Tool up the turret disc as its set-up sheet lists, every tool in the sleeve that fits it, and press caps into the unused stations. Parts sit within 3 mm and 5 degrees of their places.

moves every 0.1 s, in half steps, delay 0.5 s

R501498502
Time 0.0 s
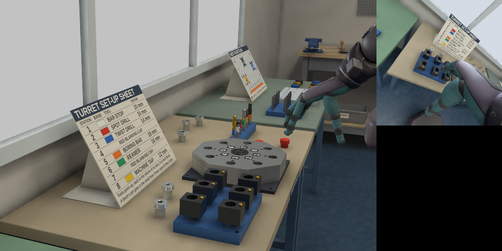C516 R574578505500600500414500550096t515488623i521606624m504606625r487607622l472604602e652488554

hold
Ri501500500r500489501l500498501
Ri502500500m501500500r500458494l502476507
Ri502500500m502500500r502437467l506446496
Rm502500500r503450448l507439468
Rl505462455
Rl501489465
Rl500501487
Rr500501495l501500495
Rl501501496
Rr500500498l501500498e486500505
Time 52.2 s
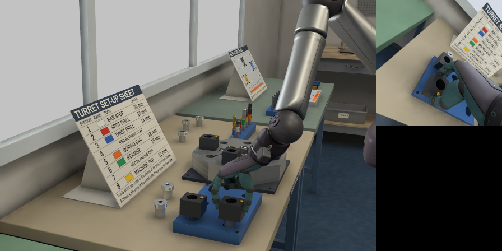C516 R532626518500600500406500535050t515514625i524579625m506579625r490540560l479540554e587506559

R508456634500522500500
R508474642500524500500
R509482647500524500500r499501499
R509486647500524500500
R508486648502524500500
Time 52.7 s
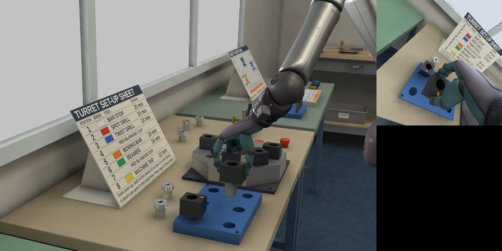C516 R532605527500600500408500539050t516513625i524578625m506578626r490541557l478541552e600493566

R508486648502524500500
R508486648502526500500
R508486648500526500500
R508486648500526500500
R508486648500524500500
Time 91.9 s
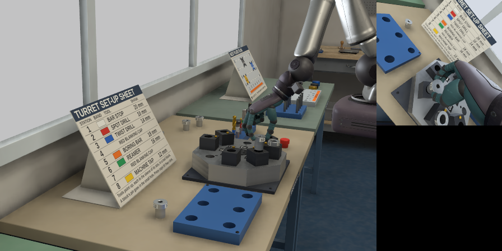C516 R561610605500600500400500501030t515524624i525568625m506569625r490542556l478541551e616483644

R504512501
R504512501
R502512500
R504512501
R504512501
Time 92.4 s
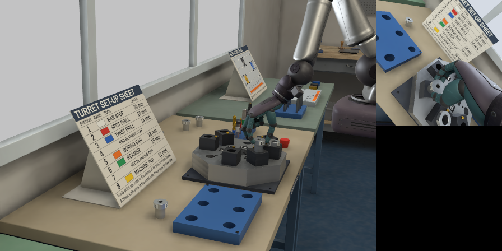C516 R560613605500600500400500501030t515524624i525568625m506569625r490542556l478541551e613484644

R504512501
R504512501
R502512500
hold
hold
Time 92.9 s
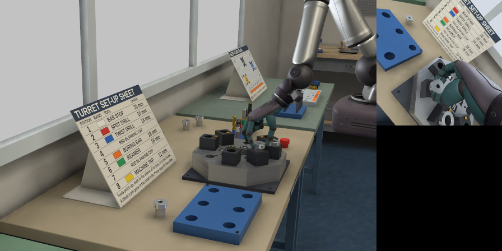C516 R561616605500600500400500501030t515524624i525568625m506569625r490542556l478541551e609487645

hold
Rt502521494i498488497m500491497
R504498501t501507498i499496499m500497499
Rt500499500i500501500m500501500
R504494501t500497500i500503500m500503500
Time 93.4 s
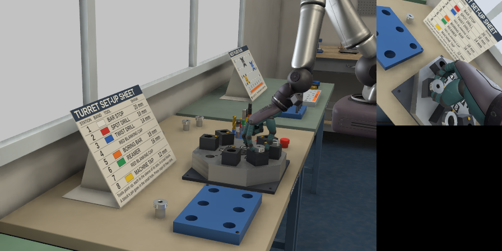C516 R561619605500600500400500501030t515524624i525568625m506569625r490542556l478541551e606489645

R504478501t500495500i500505500m500505500
R499458504t500498500i500503500m500502500r500499502l500499502
R487436517500502500500t500493500i500508500m500507500r500500503
R472426536500506500500i499506500m500505500r500499503l500498505
R449442563500512502500r500499506l500499503
R429468585500518502500
R414494602500522500500r500499504l501500502
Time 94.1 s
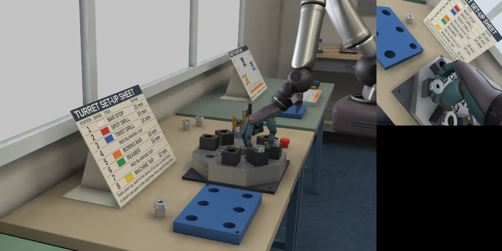C516 R561618605501600500400501501037t515521624i525572625m506573625r490542556l478541551e607488645

R409508609500522500500r500500502
R406514612500522500500r500500502e455528538
R408516613500522500500l500500502e451532539
R408516613500524500500e451536539
R408516611501524502500t500502500i500499500l500500502
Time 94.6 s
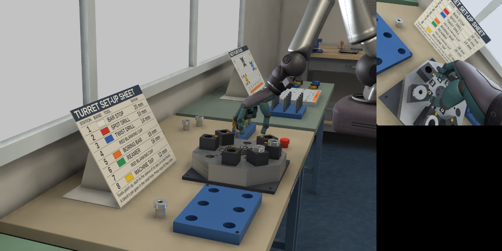C516 R554607613500600500400500506050t515514624i524579625m506579625r490540563l478540556e620481644

R408516611501524502500t500506500i500497500m500498500r500500499l501500500
R408514611501522502500t501508500i500496500m500497500r500500498l501500499
R408514611500522500500t500505500i500498500m500498500r500500499l500500499
R408514611500522500500t500498500i500501500m500501500
R408516611500524502500t500494500i500503500m500503500r500500502l500500501
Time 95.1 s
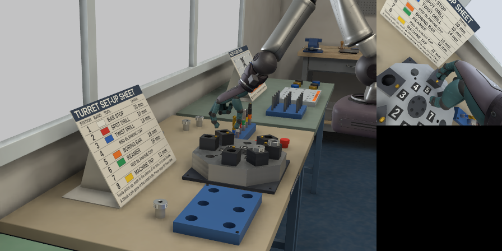C516 R535609635501600500402501521050t515514624i524579625m506579625r490540566l478539559e611486651

R408516611501524502500i500503500
R408516611501522502500r500500501
R408514611501522502500
R408514611500522502500
R408514611500524502500
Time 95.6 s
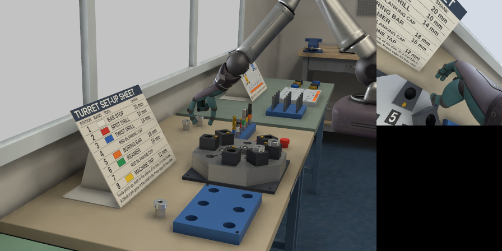C516 R516613657501600500407501536042t515520624i524576625m506577625r490540565l479539558e602496660

R408516611500524500500
R411518608502522500500
R422534596502520500500
R439550578501516502500
R463560548
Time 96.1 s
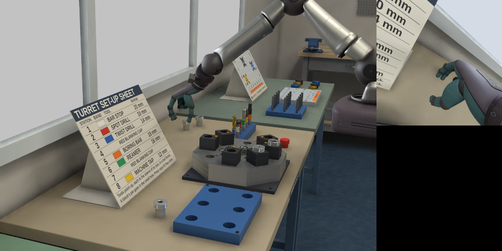C516 R497616679500600500414500551050t515515624i524579625m506580625r490540566l479539559e593511672

R482556524e477564494
R494536509e484534490
R500518502
hold
hold
